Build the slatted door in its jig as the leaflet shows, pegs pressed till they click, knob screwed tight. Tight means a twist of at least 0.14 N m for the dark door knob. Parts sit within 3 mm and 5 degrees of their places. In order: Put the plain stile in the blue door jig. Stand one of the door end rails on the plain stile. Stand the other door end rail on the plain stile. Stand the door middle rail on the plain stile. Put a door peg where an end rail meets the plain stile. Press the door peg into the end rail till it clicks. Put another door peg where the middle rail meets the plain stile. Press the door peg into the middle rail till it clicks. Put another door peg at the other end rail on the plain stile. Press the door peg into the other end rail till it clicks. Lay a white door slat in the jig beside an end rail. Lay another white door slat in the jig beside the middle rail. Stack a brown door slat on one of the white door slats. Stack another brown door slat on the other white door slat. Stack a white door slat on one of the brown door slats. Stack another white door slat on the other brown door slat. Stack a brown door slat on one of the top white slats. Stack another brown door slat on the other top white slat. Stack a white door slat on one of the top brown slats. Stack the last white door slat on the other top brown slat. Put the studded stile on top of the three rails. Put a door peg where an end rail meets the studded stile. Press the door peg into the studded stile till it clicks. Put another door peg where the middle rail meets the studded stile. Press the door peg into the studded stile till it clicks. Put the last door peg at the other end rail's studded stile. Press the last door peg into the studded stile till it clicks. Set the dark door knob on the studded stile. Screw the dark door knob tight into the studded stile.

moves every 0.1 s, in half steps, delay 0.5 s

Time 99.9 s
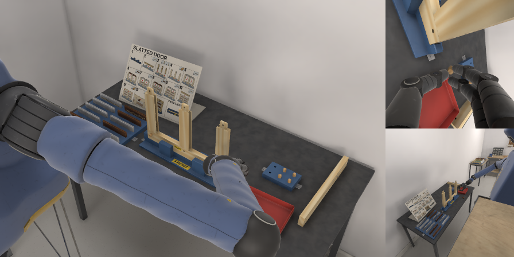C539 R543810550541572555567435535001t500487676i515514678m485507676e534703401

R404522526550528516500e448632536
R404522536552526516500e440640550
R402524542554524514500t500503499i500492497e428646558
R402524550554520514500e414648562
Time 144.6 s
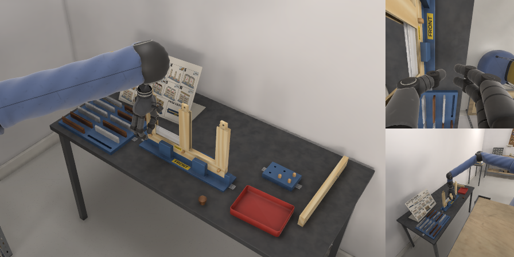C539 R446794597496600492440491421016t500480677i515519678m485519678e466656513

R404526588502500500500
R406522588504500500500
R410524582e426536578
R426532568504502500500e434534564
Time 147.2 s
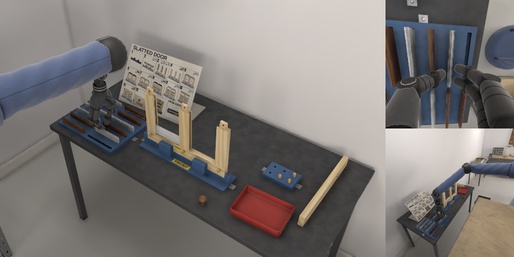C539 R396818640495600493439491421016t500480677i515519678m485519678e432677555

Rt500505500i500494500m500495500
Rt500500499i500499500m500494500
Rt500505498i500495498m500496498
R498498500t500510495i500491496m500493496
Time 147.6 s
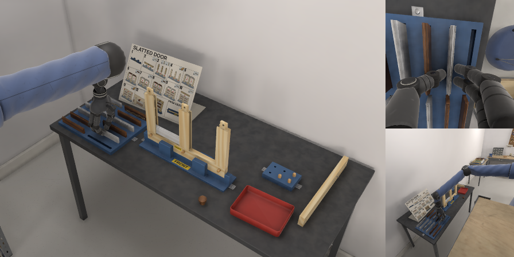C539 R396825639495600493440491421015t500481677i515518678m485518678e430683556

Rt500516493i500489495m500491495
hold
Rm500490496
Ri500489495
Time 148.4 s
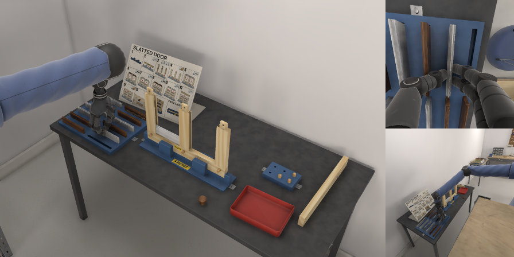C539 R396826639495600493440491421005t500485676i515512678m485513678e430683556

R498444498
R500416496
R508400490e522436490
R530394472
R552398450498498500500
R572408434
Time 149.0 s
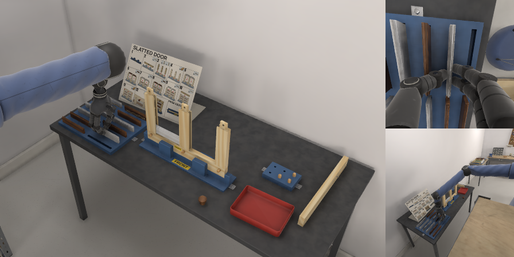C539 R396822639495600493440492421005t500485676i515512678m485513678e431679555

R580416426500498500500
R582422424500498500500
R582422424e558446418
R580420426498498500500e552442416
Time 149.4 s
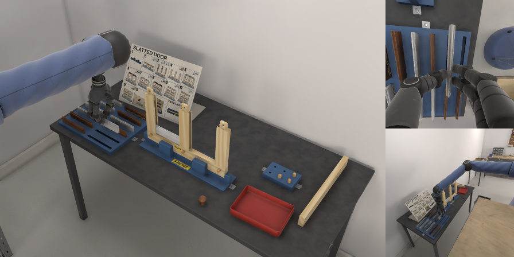C539 R399805637496600494440492420005t500485676i515512678m485513678e437668551

R580420426500498498500e546444416
R584420430e542448414
R588420434
R596426440
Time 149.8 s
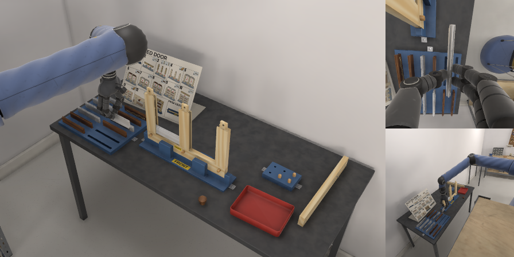C539 R417786621496600495441493419005t500485676i515512678m485513678e455652530

R602432448
R610436456
R614440462e512470452
R616442466498502498500e506470464
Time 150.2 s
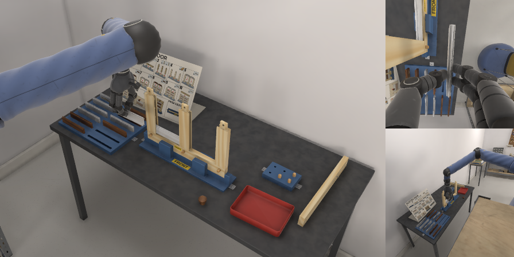C539 R435770606497600496442495419005t500485676i515512678m485513678e465640510

R616440470498502498500
R614440470e498470482
R614438470498502498500e488452494
R610444470498502498500e488460502
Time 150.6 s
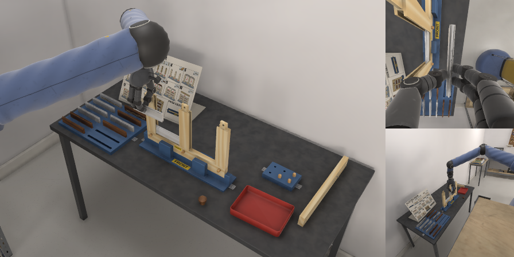C539 R454758597497600495442494419005t500485676i515512678m485513678e469635498

R600454472498502498500e492480508
R578482478
R556510484
R528526492
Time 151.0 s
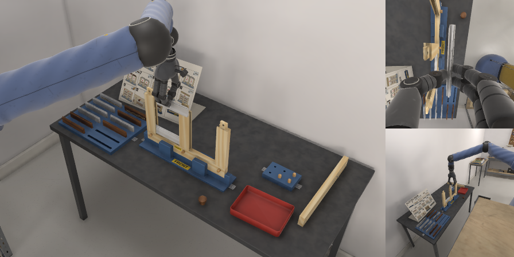C539 R482745589496600494441493419005t500485676i515512678m485513678e470625490

R508528498
R496518500
hold
hold
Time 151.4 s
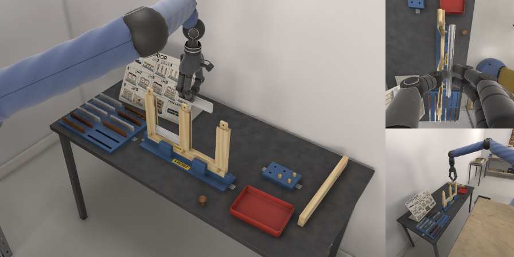C539 R502738584496600494440492420005t500485676i515512678m485513678e469623489

hold
hold
R494496500
hold
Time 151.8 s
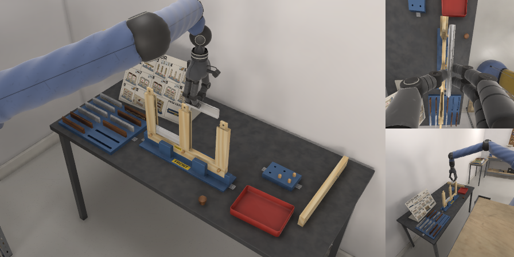C539 R504744584496600493440493420005t500485676i515512678m485513678e470626490

hold
hold
R504504512498502498500
R512514522496502496500
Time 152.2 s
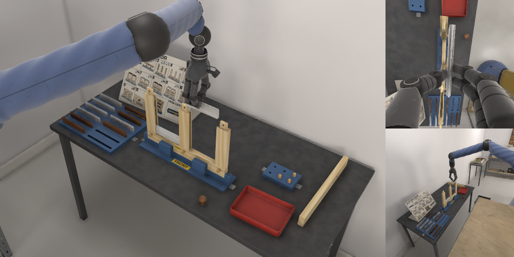C539 R504744584497600494440493420005t500485676i515512678m485513678e470626490

R508528522494500494500
R502538512494500494500
R498536504496500494500
R498530498
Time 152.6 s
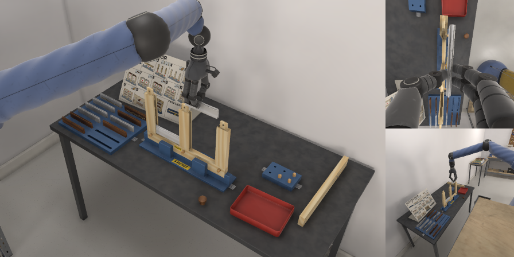C539 R504743584497600494440493420005t500485676i515512678m485513678e470625490

R496522498
R496514500500500498500
R494508502
R492506502
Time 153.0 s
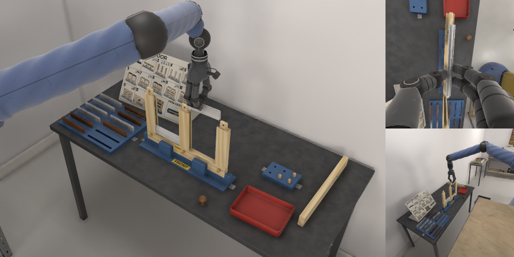C539 R506750588500599489439492421005t500485676i515512678m485513678e468629498

R494506500504500504500
R500506498506500508500
hold
R498498498502500502500
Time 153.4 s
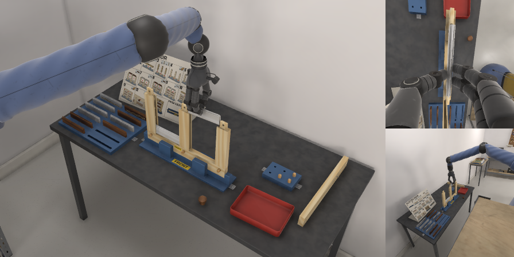C539 R506755588501599489439492421005t500485676i515512678m485513678e468632500

R496496500502500500500
hold
R496500500
R496522500
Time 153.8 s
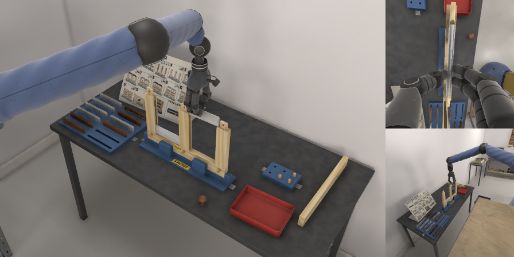C539 R506757588498600491439492421005t500485676i515512678m485513678e469634498

R498552498502500502500
R500582498e502550522
R500598498e502566526
R496604500e506592520
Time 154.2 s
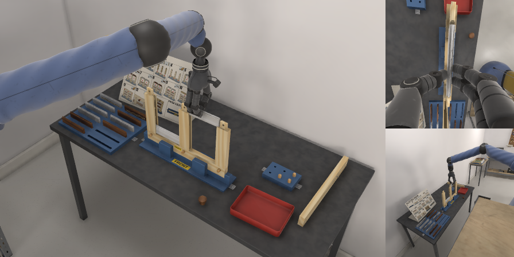C539 R506758588498600492439492421005t500485676i515512678m485513678e469634497

R496606498
R498604496
R496596498
R496576498e496570518
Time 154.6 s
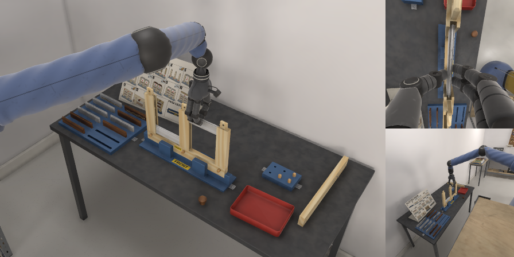C539 R507773588496600492440492421005t500485676i515512678m485513678e470643500

R496554500e496564510
R496534498e498548508
R496526498
R500504500
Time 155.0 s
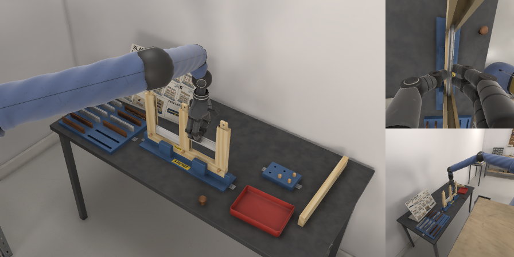C539 R506795588496600492439492421005t500486676i515512678m485513678e470659503

hold
hold
hold
hold
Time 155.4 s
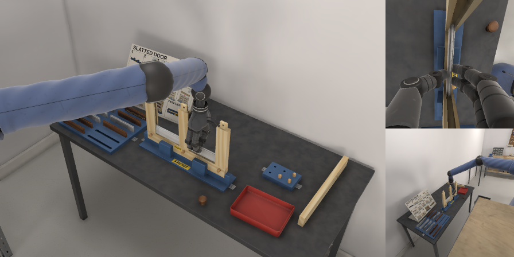C539 R507805588497600493439492421005t500486676i515512678m485513678e470667503

hold
Rt500512496i500491497m500491497
Rt500505498i500496499m500496499
Rt500499500i500501500m500501500
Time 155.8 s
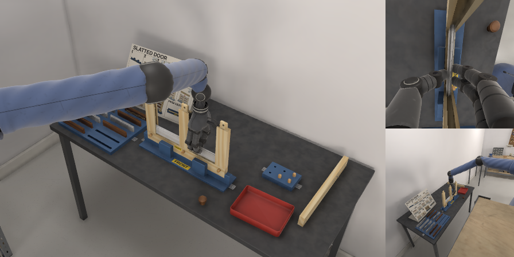C539 R506805588497600493439492421005t500486676i515512678m485513678e470668503

Rt500498500i500502500m500502500
R496498500t500497500i500503500m500503500
Rt500497500i500503500m500503500
hold
Ri500503500m500502500
Rt500499500m500502500
Rt500499500
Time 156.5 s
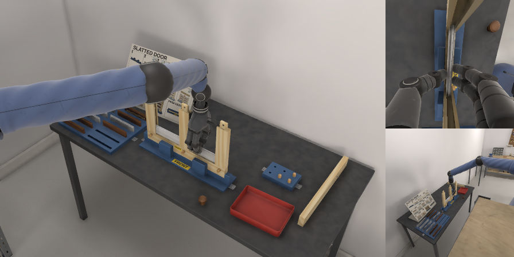C539 R506805588497600493439492421009t500483676i515515678m485515678e470668503

R498494498
R498476498t500499500
R496452496
R484440484
R470446466
R450464436
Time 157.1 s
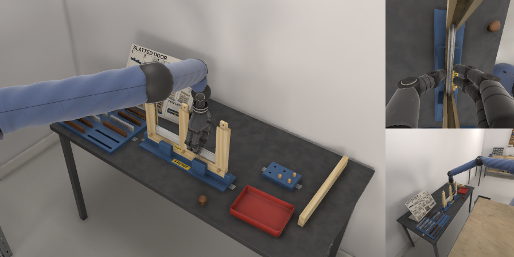C539 R506805588497600493439492421016t500480676i515519678m485518678e470668503

R434478414
R422488416e522488416
R418490440e514492444
R406496484e502504488
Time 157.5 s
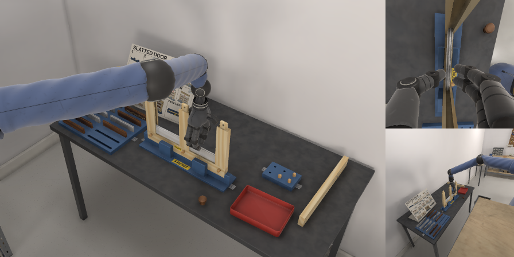C539 R505797586497600493439493421016t500480676i515519678m485519678e473661496

R390502526e494510528
R380510558e486520562
R384504574e480516578
R386508578e474514590
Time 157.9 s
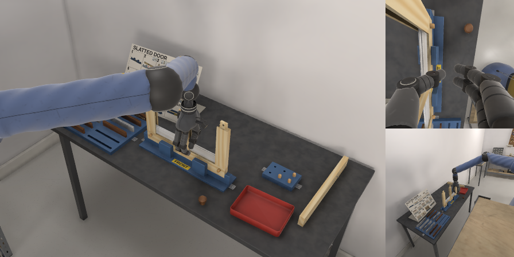C539 R491793570498600494440494421017t500480676i515519678m485519678e478657478

R388506580500500502500
R386502580
R384506576
R384506574e458522588
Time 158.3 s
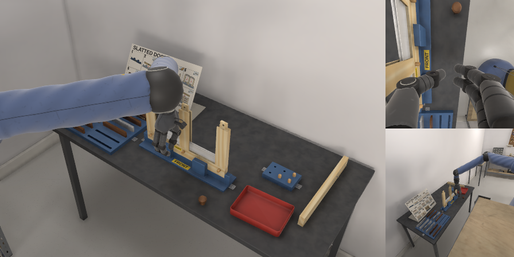C539 R470794576498600493439493421017t500480676i515519678m485519678e476659487

R384506572e456518590
R382506572502500502500e454518590
R384508572
R386506576
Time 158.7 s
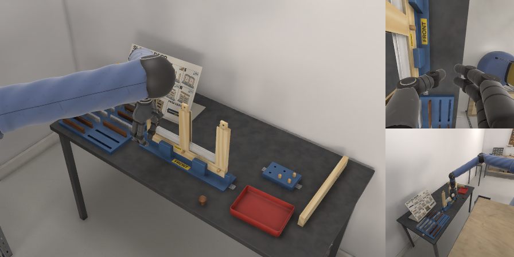C539 R446796592497600493439492421017t500480676i515519678m485519678e469662506

R384514574
R386510578e428524592
R386508578e422522592
R388506578e418524588
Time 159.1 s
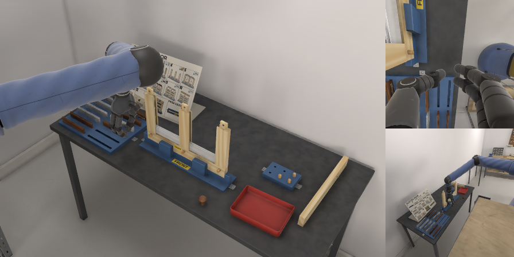C539 R423797608496600493440492421017t500480676i515519678m485519678e459665525

R388504578e414520582
R388502578502500502500
R386500578
R388506578
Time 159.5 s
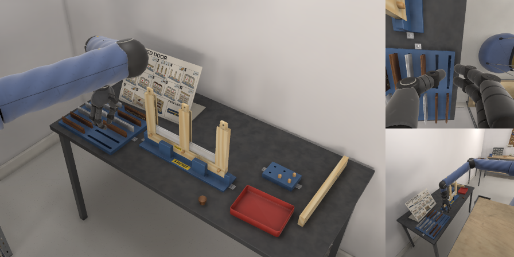C539 R399800624496600493440492421017t500480676i515519678m485519678e444669544

R392514576
R412534558
R436550540
R468552520
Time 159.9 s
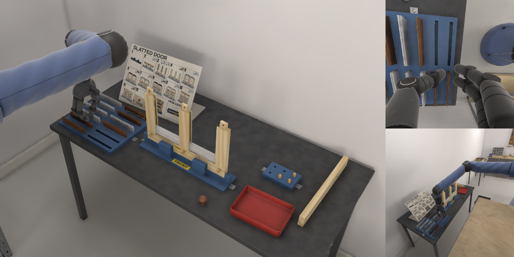C539 R379801638495600493440491421017t500480676i515519678m485519678e431672557

R488542506
R500522500
hold
hold
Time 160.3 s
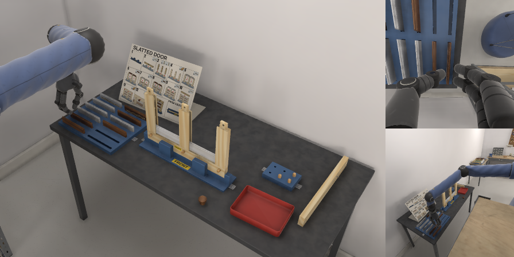C539 R356806654495600492440491421017t500480676i515519678m485519678e406680572

hold
hold
hold
R500498498
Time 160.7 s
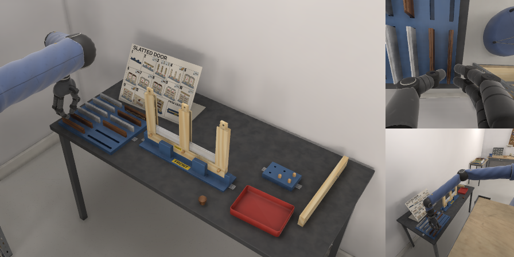C539 R353814656495600493440491421017t500480676i515519678m485519678e403684573

R502498498
hold
hold
hold
R496516498
